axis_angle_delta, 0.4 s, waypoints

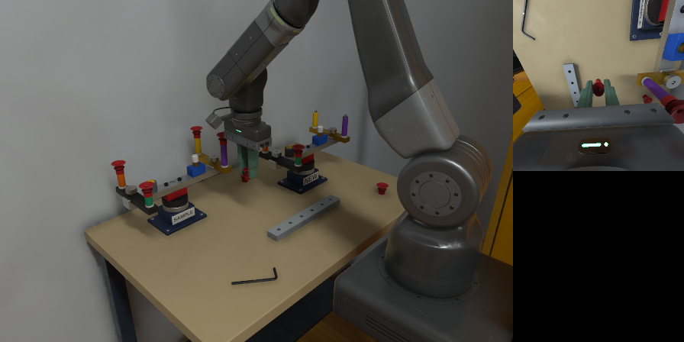R 498 17 939, -1 0 -100, 100 -1 -1, 20. Base. Camera -165 622 1380, 65 -62 -44, -70 -72 -2

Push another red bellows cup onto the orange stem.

position: 5.6 -9.2 4.9; rotation: -0.93 -0.26 -0.24 0.3; gripper: 0.0
base: 0.0 0.0 0.0
